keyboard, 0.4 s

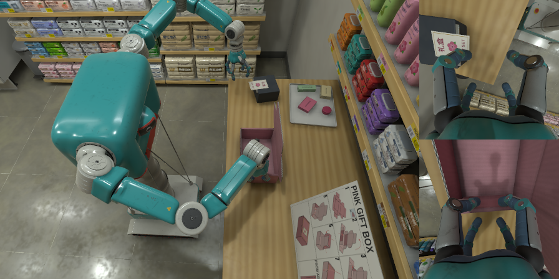R 148 935 439, 14 98 13, 67 0 -75, 44, tips 0 -29 123, 29 0 123, 0 29 123, -29 0 123. L 100 885 956, 11 98 -18, -52 -10 -85, 79, tips 0 46 123, 46 0 123, 0 -46 123, -47 0 123. Base. Camera 1891, -4 84 54, 100 5 0

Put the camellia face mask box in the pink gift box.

R> a34 r46 s53 i2 j3
